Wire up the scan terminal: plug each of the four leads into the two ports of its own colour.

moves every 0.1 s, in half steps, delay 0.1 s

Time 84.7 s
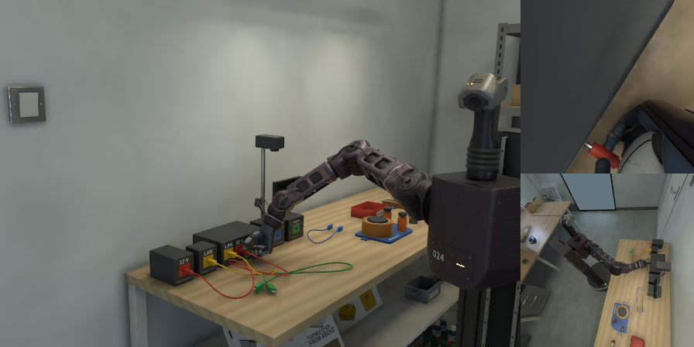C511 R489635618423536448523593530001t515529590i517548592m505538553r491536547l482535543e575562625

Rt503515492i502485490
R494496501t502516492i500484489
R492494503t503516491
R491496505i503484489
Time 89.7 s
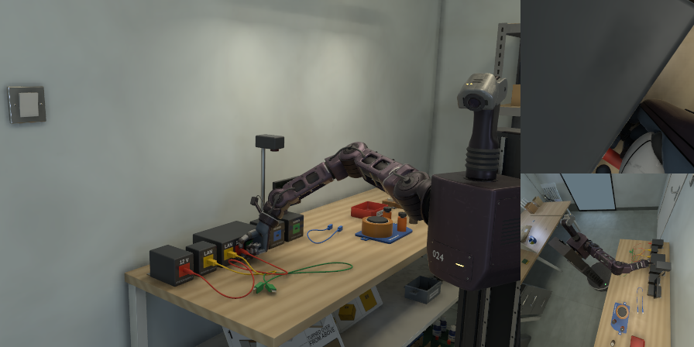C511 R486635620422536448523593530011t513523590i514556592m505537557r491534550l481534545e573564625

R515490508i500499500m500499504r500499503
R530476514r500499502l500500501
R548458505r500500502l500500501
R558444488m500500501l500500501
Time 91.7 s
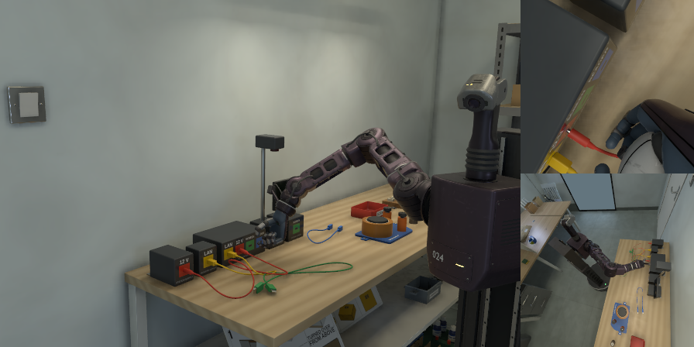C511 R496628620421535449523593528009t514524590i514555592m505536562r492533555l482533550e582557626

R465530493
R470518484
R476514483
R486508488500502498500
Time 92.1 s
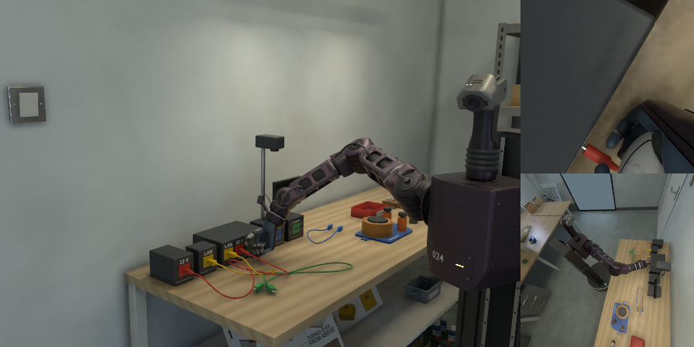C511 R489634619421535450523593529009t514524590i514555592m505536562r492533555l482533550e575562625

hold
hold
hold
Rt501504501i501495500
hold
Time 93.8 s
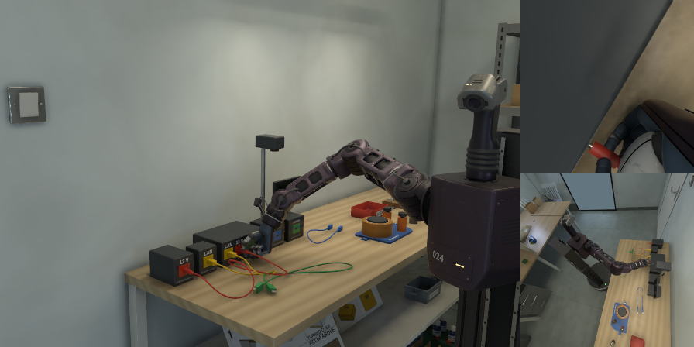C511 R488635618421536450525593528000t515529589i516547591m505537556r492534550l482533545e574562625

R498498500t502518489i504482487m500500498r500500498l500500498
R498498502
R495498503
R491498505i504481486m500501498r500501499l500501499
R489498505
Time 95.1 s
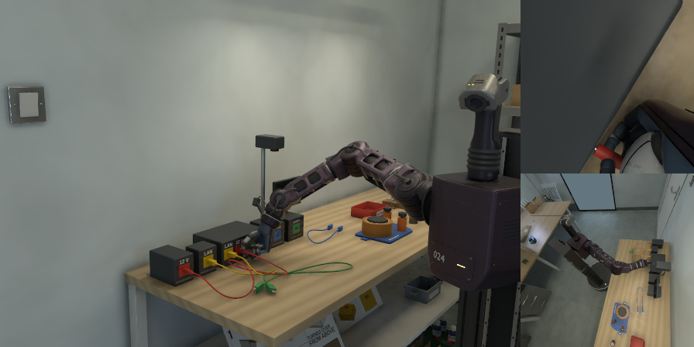C511 R487635619421536450525593528000t511531588i516548591m505538553r492535547l482535542e573564624

hold
R487494508
R486492510
R484492512
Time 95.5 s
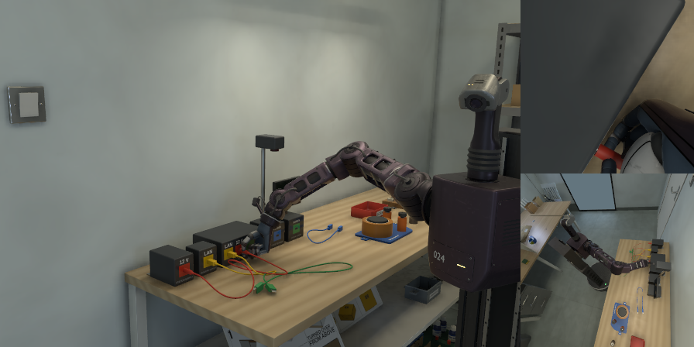C511 R487635619421536450525593528000t511531588i516548592m505538553r492535547l482535542e573564624

R485492508502500502500
hold
hold
hold
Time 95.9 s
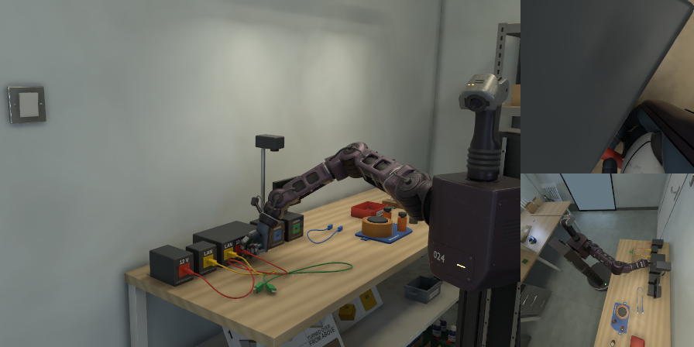C511 R486635620421536450525593528000t510531587i515548592m505538553r492535547l482535542e572564624

hold
R487492506
R487490508
R484490510
R482490510
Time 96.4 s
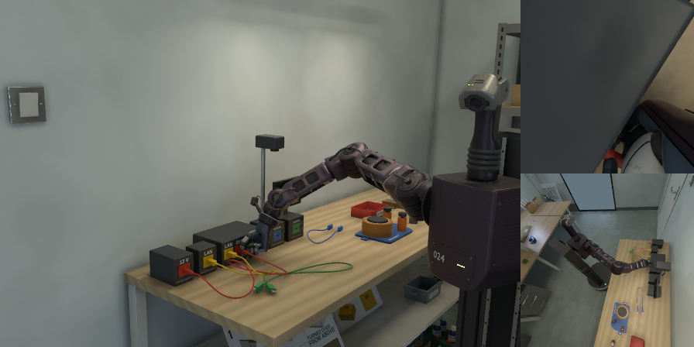C511 R485635620421536450525593528000t510532587i515549592m505538553r492535547l482535542e572564624

hold
hold
hold
R493494505
R496496501
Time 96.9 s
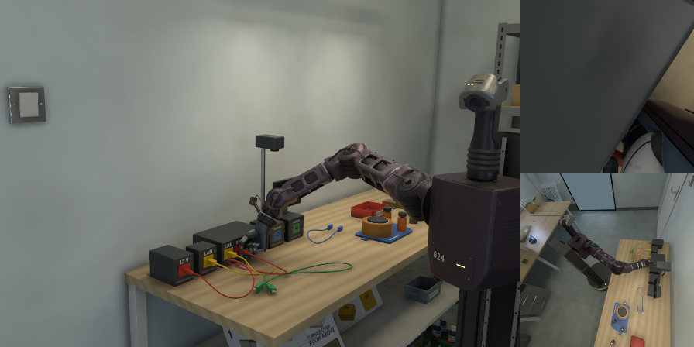C511 R485635620421536450525593528000t510532587i515549592m505538553r492535547l482535542e572565624

R498496498
R501498496
hold
hold
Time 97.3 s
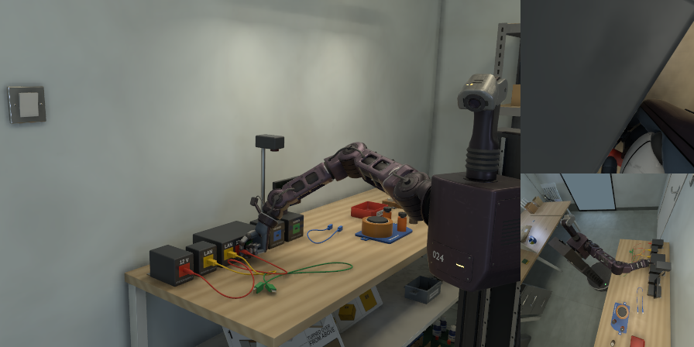C511 R485635620421536450524593528000t512532587i516548592m505538553r492535547l482535542e572564624

hold
Rt503508496i502488493
Rt499500500i500499500
Rt500498500i500502500
Rt500496501i500503500
R500498498t501493502i499506499m500499502r500500501l500500501
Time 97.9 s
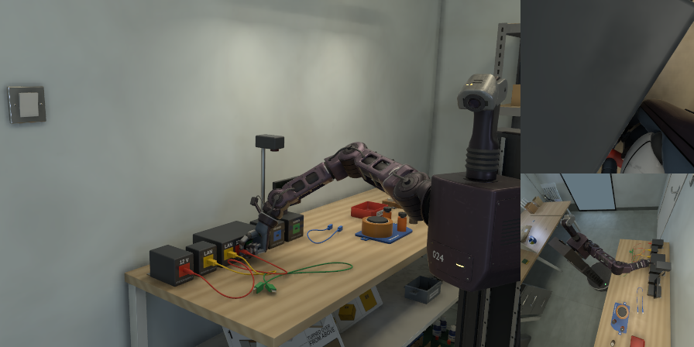C511 R485635620421536450524593528002t511530587i515551593m505538553r492535547l482535542e573564624

Rt502493502i499506498m500500505r500498503l501498504
Rt503497502m500500505r500499505l500499503
Ri499501499m500500505l500498504
R508494503i500499500m500500504r500500502l500500503
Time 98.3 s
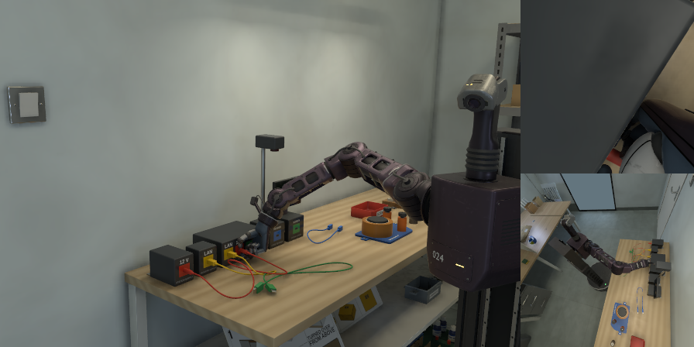C511 R485635620421536450524593528011t513523590i514557591m505537558r492534551l482534546e573564624

R523484511m500500504r500500502
R541468510l500500501
R555450496r500500502l500500501
R564436479
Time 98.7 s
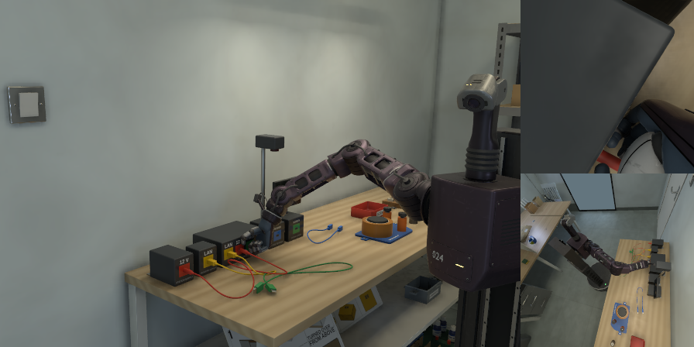C511 R490631622421536451524593528010t514524590i514556591m505537562r492534553l482533548e579558625

R566426463r500500502l501499502
R565422453
R566420449
R552436457
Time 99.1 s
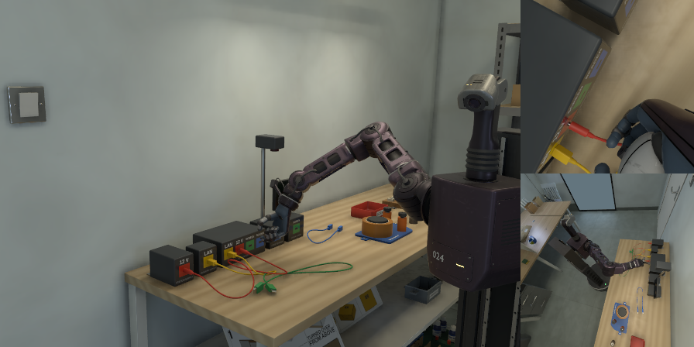C511 R504616615421536451524593529010t514524590i514556591m505537562r492534555l482532550e593543622

R528468476
hold
hold
hold
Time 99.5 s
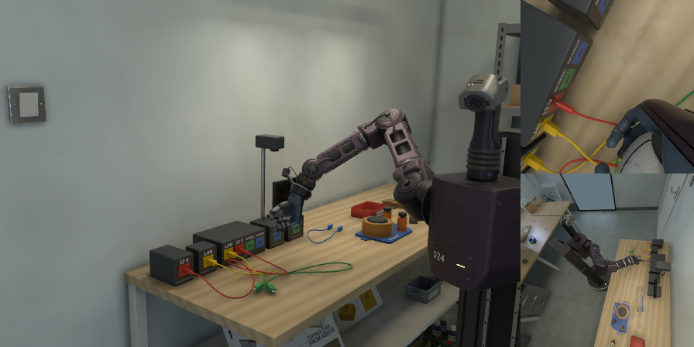C511 R509610611421536451524593529010t514524590i514556591m505537562r492534556l482532550e597540621

R480526513
R462556529t500503499i500497499m500500499r500500499l500500499
R448576537t500499500i500500501m500499500r499500500
R448576537t501503499i501497499m500500499r500500499
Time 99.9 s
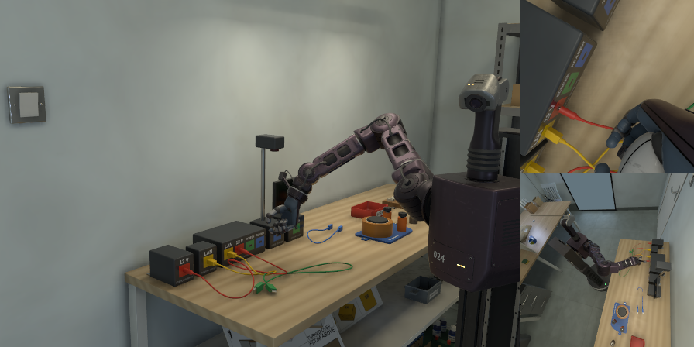C511 R504617615421536450524593528008t514525590i515555591m505537562r492534555l482532550e590548624

R449570529t500499501i500500501m500500501r500500501
R453564522l500500501
R458548508
R464530495
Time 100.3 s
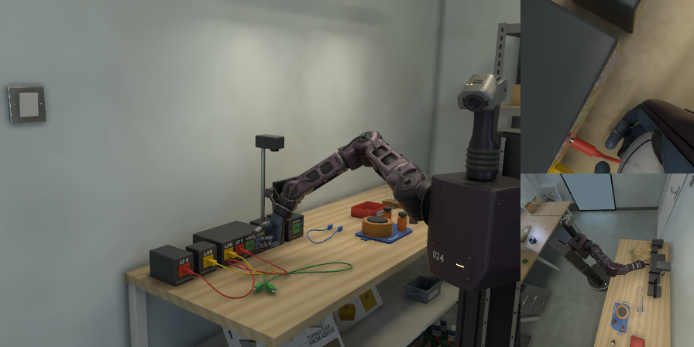C511 R494631621421536450524593528008t514525590i515554592m506537563r492534556l482532550e579559626

R472518486
R476514483
R484508488i500500499
hold
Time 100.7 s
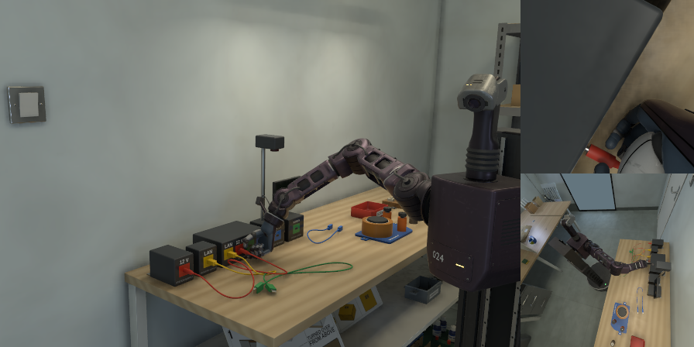C511 R488635618421536450524593528009t514524590i515555592m506537563r492534556l482532550e574562625

R500498498
hold
hold
Rt500505500i500496500
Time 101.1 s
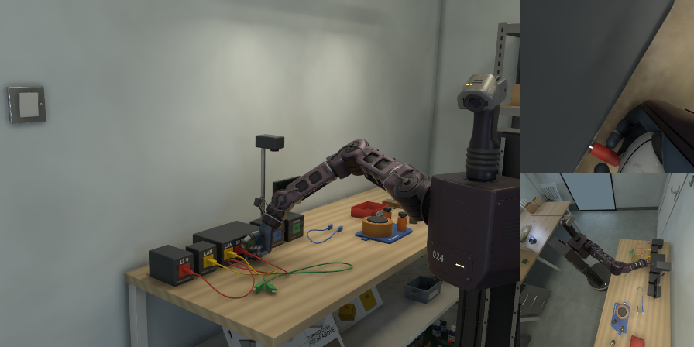C511 R488635618421536450524593528009t514524591i515555591m506537563r492534556l482532550e574562625

hold
Ri500496500
Ri500495500
Ri500501500
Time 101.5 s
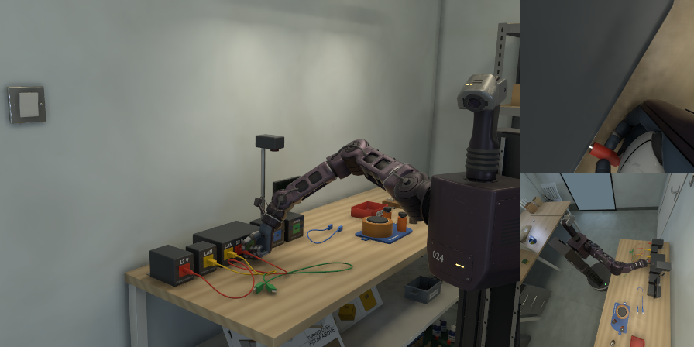C511 R488635618421536450524593528002t514528591i515551592m506537563r492534556l482532550e574562625

Rt501501498i501497498m500500499r500500499l500500499
Rt501508495i502490494m500500497r500500497l500500498
Rt502515490i503483489l501500498
Rt502516491i503484490m500500497r500500497l501500498
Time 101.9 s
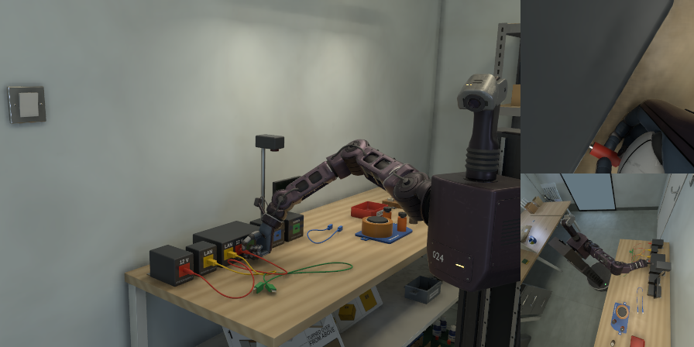C511 R488635618421536450524593528000t515530589i516548590m506537560r492534554l482532549e574562625

Rt502517491i503483490m500500497l501501498
Rr500500498l501500498
Rm500500497r500500498l500500498
Ri503483489r500500498l500500498
Rt503517490i503482488m500500497r500500498l500500498
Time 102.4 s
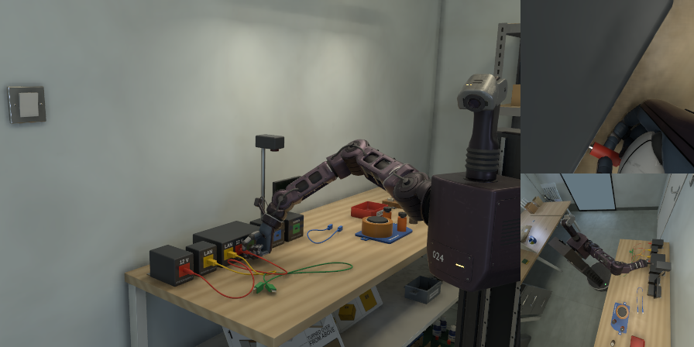C511 R488635618421536450524593528000t514530589i516548591m506537556r492534551l483533546e574562625

R496496497
R494496499t503518489i504482487m500500498r500501498l500501499
R492496503
R489496505
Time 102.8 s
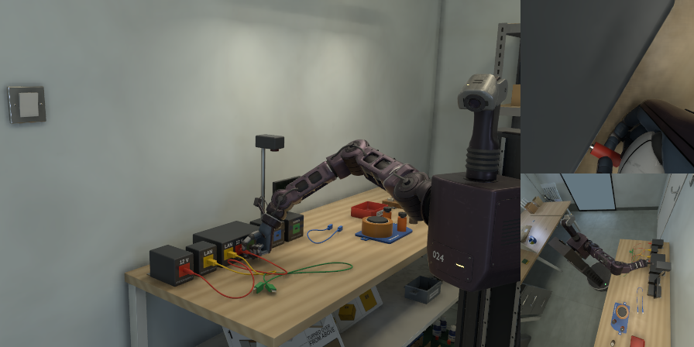C511 R488635618421536450525593528000t514531589i515548591m506537553r492534548l482534544e574562625

hold
R490496503m500501499r499501499l500501499
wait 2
R490496503
R487494504
R485494506
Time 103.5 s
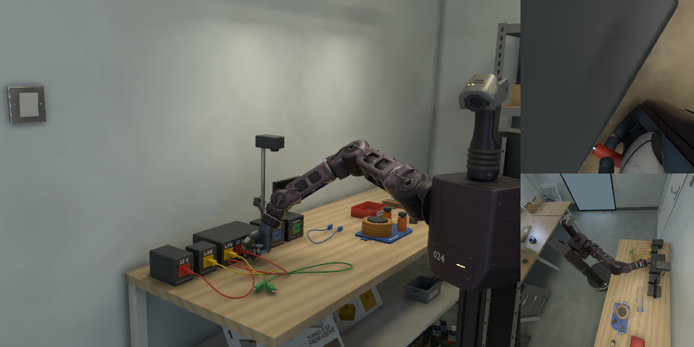C511 R488635619421536450525593528000t513531589i515549591m506538552r491535547l482535543e574563625

R483494508
Rt506516491r500501499
hold
hold
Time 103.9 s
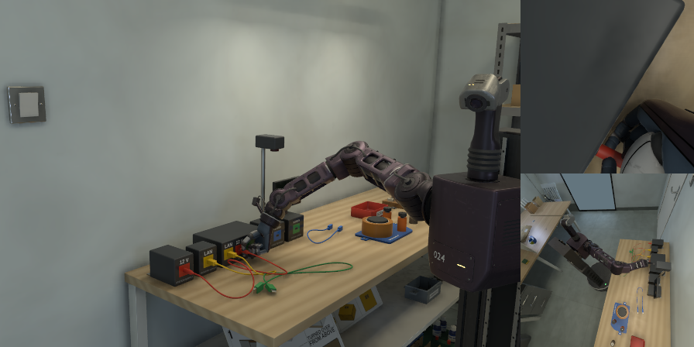C511 R487635619421536450525593528000t511532588i515549591m506538552r491536547l482535543e573563624

R487494506
R485494506
R483492508
R481492509
Rt505516490
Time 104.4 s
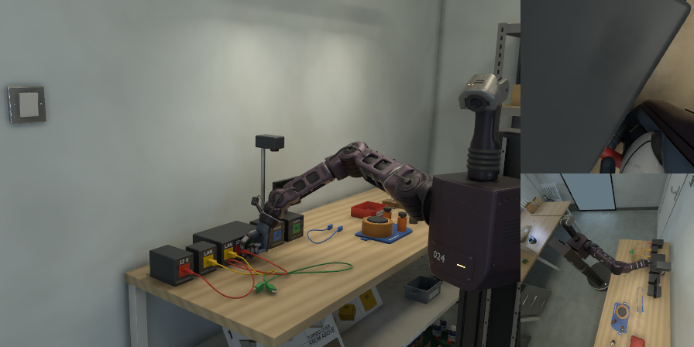C511 R486635620421536450525593528000t512532588i515549591m506538552r491536547l482535543e572564624

hold
hold
R494494503
R498496500
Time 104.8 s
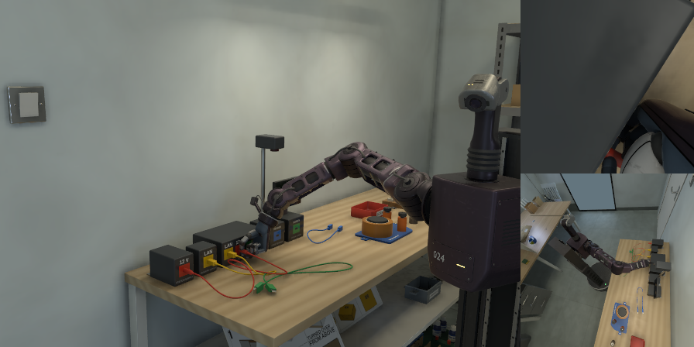C511 R486635620421536450525593528000t511532588i515549591m506538552r491536547l482535543e572564624

R500498498
R501498496
hold
R500498498
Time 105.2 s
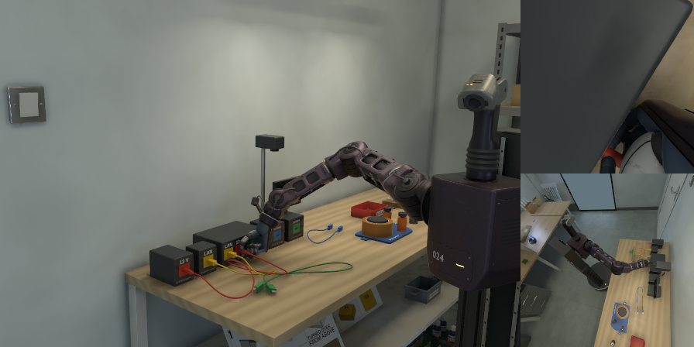C511 R486635620421536451524593528000t512532588i515549591m506538552r491536547l482535543e573563624

hold
R500498498500500500500
hold
Rt502509496i502489495
Rt499500500i500499500
Rt500498500i500502500
Rt501496500i500503499
Rt501494501i499505499m500499502r500500501l500500501
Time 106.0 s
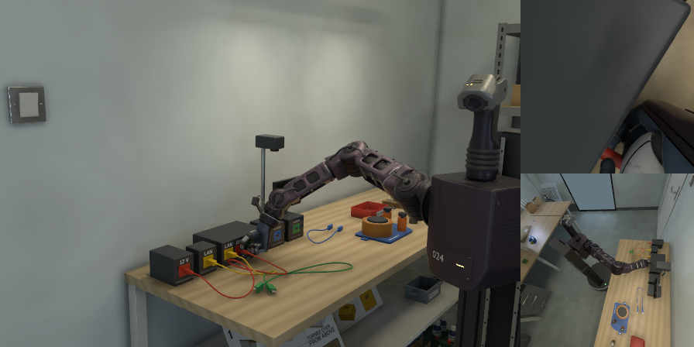C511 R486635620421536451524593528002t512530588i515552592m506538552r491536547l482535543e573563624

Rt502494501m500499506r500497503l501498502
Rt502497501m500499507r500498505l500498504
Rt501499501m500499506r500499503l500499503
R508494503m500500504r500500502
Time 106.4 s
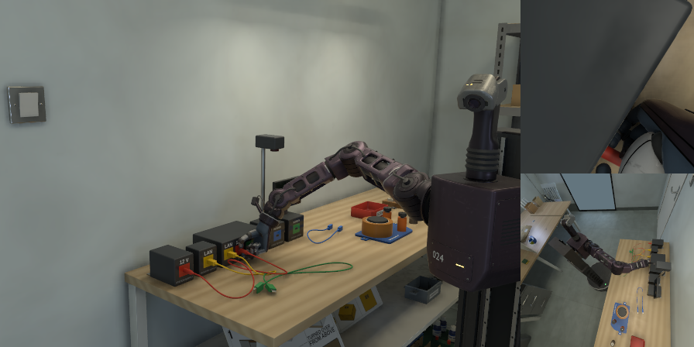C511 R486635620421536451524593528009t514524590i514556591m506536559r492534551l482533546e573563624

R523484511r500500502l500500501
R541468510l500500501
R553452497t501499500m500500501r500500502l501500501
R559438480r500500502l501500501e564448501
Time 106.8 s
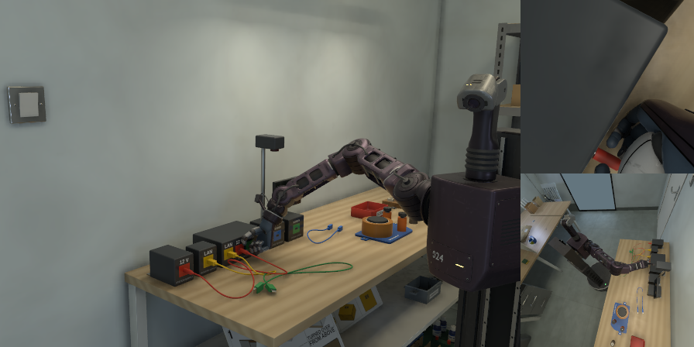C511 R491631621421536451524593528010t514524590i514556591m506536562r492534553l482533548e580558625

R564426464l500500501
R563420454r500500502l500500501
R563420450l500500501
R550436459
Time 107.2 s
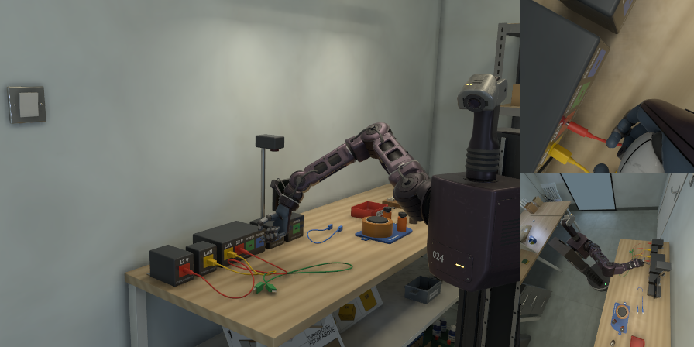C511 R504616615421536451524593528010t515523590i514556591m506536562r492534555l482533549e593544623

R528466476l501500501
hold
hold
hold
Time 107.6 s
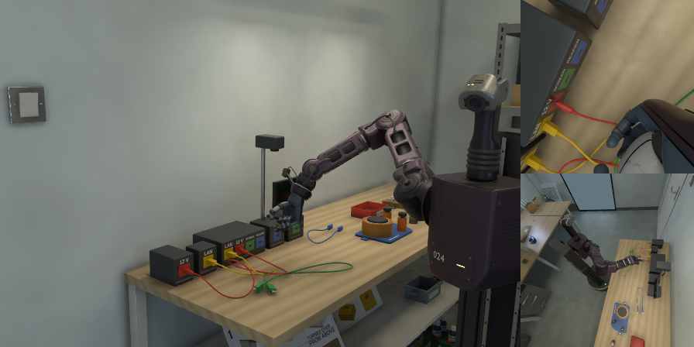C511 R509610611421536451524593528010t515523590i514556591m506536562r492534556l482533550e597540621

hold
hold
R498498498t500500502i500501502m500500501
Rt500494508i500507509m499501510
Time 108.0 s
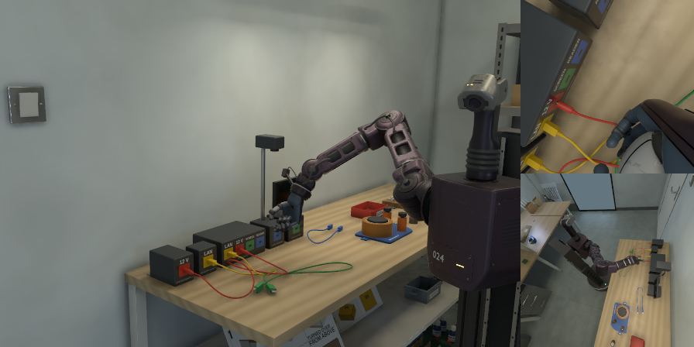C511 R509610611421536451524593528011t515523591i514556592m506536562r492534556l483533550e597540621

Rt499483514i501520514m498511528
Rt499474512i504527510m499535539
Rt499474504i505521503m500547529
Rt499484499i505512499m502541513
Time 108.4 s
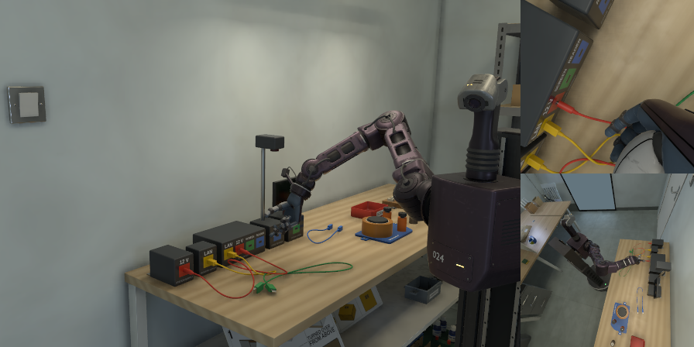C511 R509610611421536451524593528066t514497605i517585606m504567604r492534556l483533550e597540621

Rt499492498m501522502
hold
hold
R483526518498494498500t500509501i500495500m500495499
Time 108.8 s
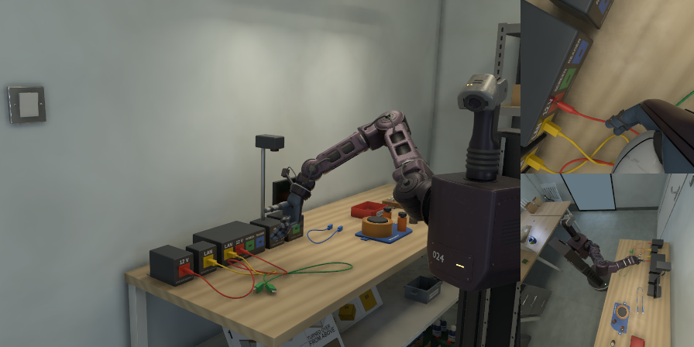C511 R509610611421536451524593528080t513490603i520588605m505589606r492534556l483533550e597540621

R466554540497488495500t500516501i500488500m500489499
R453572550497484495500t500515501i500490500m500489500
R453570550497484495500t500512500i500494499m500487501
R456566540497486495500t500513500i500491499m500488500
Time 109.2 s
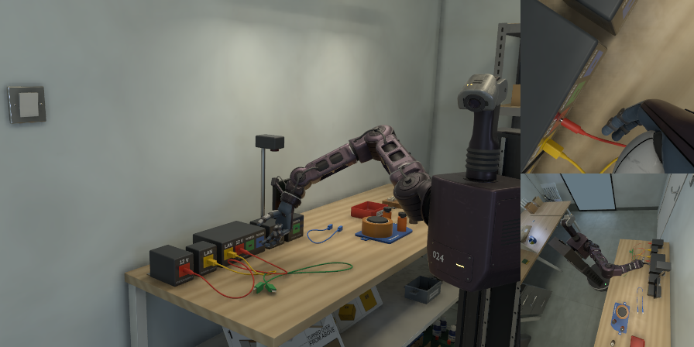C511 R501622620427537442524593528056t513507605i520575606m505576605r492534556l483533550e588555626

R457560530497488495500t500513500i500489500m500488500
R462544509500492498500t500512500i500489500m500488500
R469528492t500503500i500489500m500489500
R476518481t500503500i500494500m500494500
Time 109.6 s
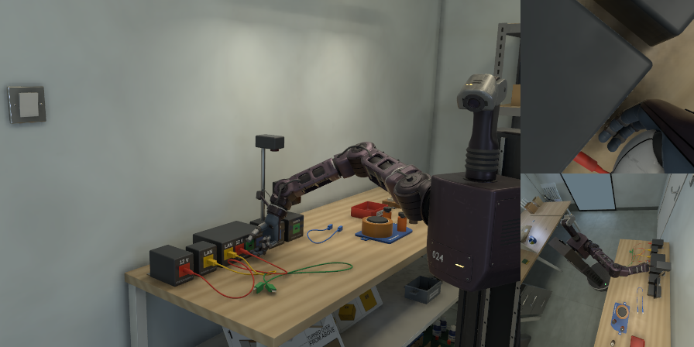C511 R494632623432537437524593528028t513520605i520562606m505560606r492534556l483533550e578565626

R480514481t500500499m500499500
R486508486t500509498i500496499m500496499r500500499
Rt500501500i500499500m500499500
Rt501509498i499495499m500495498l500500499
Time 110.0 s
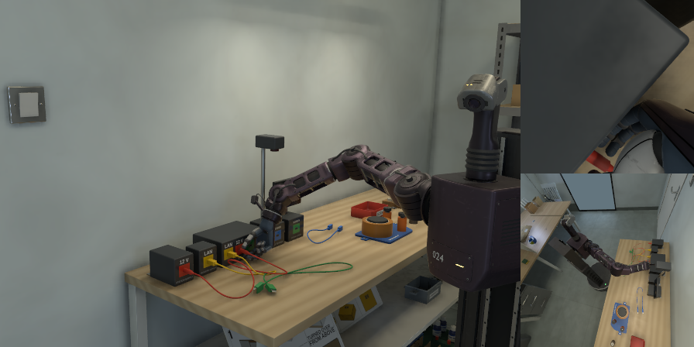C511 R491634620432537437524593529019t513524604i520557605m505556605r492534555l483533550e575566625

Rt500498501i500500501m500501500l500500501
hold
Rt499501501i501496500m500497501r500500501l500500501
Ri500493499
Rt500505500i500493499m500495500
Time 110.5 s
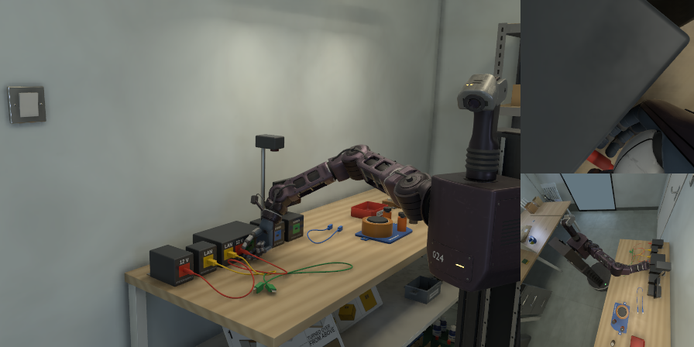C511 R491634620432537437524593529016t513525605i520554606m505554605r492534556l482533551e575566625

Rt500505500i500495500m500495500
Rt500504500i500497500m500495500
Rt500506498i499498499m500497499r500500499l500500499
Rt502519492i498492496m500492495r500500498l500500498
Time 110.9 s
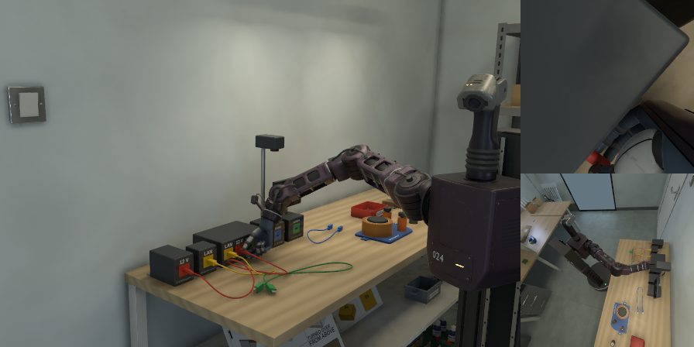C511 R491634620432537437524593529009t513528605i520549606m505550606r492534556l482533551e575566625

Rt504530485i497486494m499487492r500500497
Rt505532483i497484493m499485491l501500498
Ri497483493m500484491r500500498l501500498
Rt505531483r500500498
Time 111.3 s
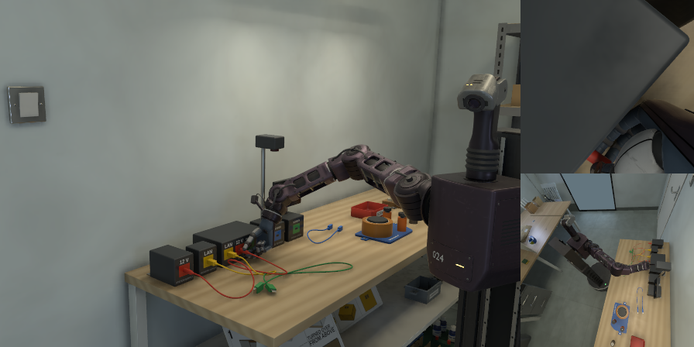C511 R491634621431537437524593529006t512530604i518548605m501549604r492534553l482533548e575566625

Rr500500498l500500498
Ri500483492m504486493r500500498
Rt506536478i500480490m504483491r500500498l500500498
R498500498t509544465i499474484m504478485r500500498
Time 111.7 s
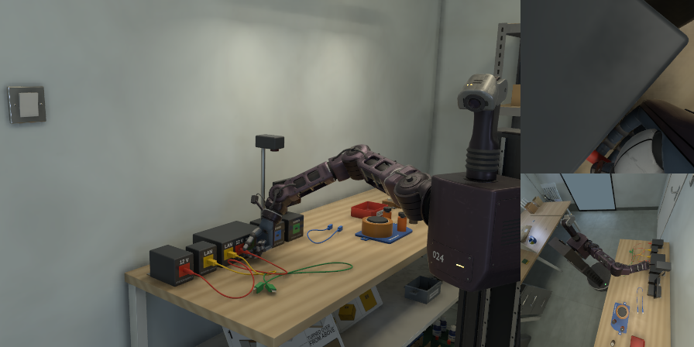C511 R491634620431537437524593529005t512531604i515548605m500548604r492533550l482533546e575566625

R496498499t509545463i498473484m503476484r500501498l500501498
R491496505t508546462m500474483
R487496506
Rm499474482r500501499l500501499
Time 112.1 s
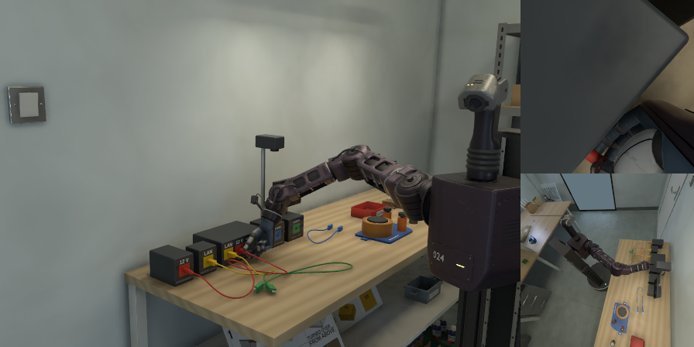C511 R491634620432538437525593529004t512532604i520548605m505549605r492534548l482534544e574566625

R489496505
hold
Rt509534469i495479487m499479486r499501499
R499498496500500500500t508532472i496484490m499480487
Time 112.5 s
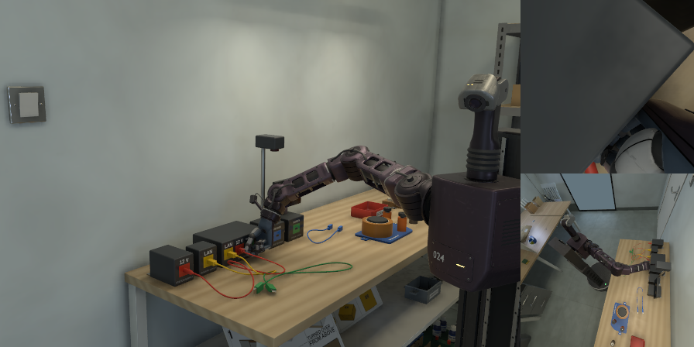C511 R489634621432537437524593529000t512544599i519539601m504544602r492535547l482535543e574567625

Rt500493505i501504504m501500503r500498508l501498507
Rm501503505
Rt500489506i500501502
Rt502511494i497490495m500499500r500501501l500500501
